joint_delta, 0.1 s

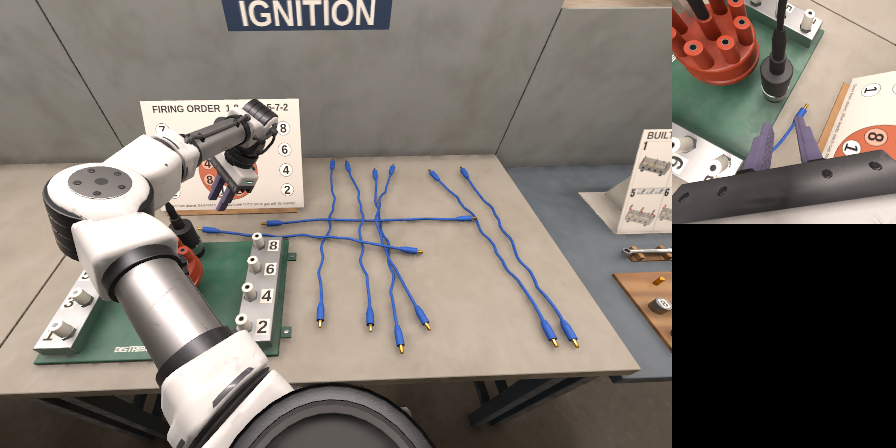R joints -49 103 107 76 -81 -101 24, 791 264 141, -19 55 -81, 75 61 24, 28. Torso joints 661. Base. Head -2 47. Camera 250 -2 632, 68 -2 -73, -3 -100 0

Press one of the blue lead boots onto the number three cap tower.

R506502530531543527600500
